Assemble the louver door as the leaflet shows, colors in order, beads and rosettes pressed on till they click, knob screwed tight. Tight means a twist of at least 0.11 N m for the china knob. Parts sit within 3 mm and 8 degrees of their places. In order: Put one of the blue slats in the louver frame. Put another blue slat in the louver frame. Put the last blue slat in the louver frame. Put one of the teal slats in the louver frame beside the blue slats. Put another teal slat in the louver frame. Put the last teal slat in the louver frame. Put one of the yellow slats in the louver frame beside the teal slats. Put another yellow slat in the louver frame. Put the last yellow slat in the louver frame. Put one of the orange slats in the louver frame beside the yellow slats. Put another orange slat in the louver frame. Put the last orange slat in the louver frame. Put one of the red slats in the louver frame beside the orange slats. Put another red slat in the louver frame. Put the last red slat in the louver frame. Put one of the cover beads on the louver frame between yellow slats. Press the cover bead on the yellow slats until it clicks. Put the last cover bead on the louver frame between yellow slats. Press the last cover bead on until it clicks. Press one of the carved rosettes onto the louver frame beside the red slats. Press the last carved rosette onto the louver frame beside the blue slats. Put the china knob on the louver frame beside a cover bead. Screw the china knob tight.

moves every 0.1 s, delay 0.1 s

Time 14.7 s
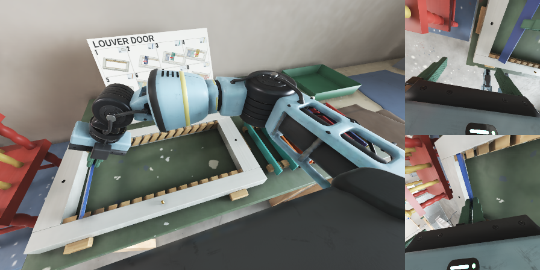C550 R424583294440577478574564521005e533540312 L401556259500600500596500527110e360526198

R500500500498500500500
R500501501497499499500
R500501502496498499500
R500501502496498499500
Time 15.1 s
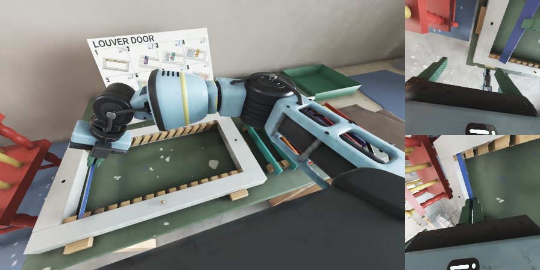C550 R424583295441576474574564520005e533542312 L401556259500600500596500527110e360526198

R501500501496498499500
R500500501
R498502500
R497504499
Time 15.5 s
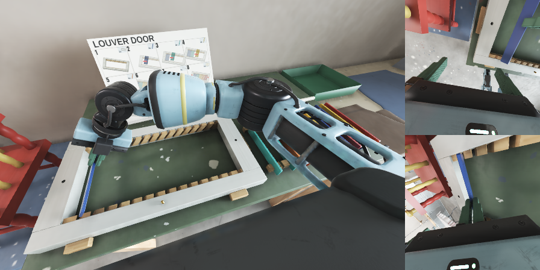C550 R424583295442576470574564519005e532543312 L401556259500600500596500527110e360526198

R497505499
R497504500
R496504500
R496504500
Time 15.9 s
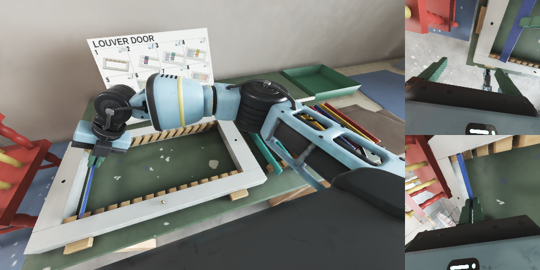C550 R422585295442576470574564519005e530544311 L401556259500600500596500527110e360526198

R497504500502502500500
R497504499
R497504498502501501500
R497505498501501501500
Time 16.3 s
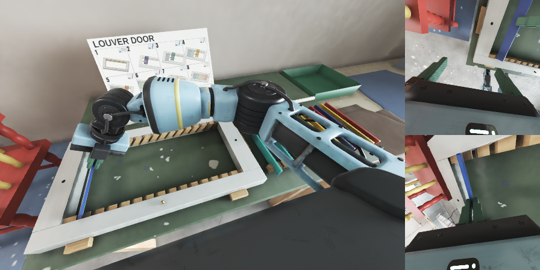C550 R421587295441576472574564519005e530544310 L401556259500600500596500527110e360526198

R497505499501501500500
R497504499
R497504499
R496505499
